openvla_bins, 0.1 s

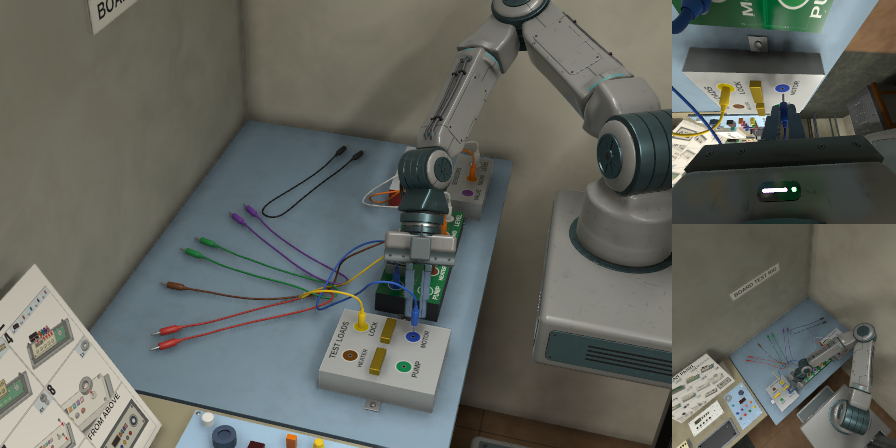R 126 136 1387, -8 99 -8, 99 7 -8, 10. Base. Camera 1008, 1 -81 -58

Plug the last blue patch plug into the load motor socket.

128 130 129 128 128 128 0 128 128 128
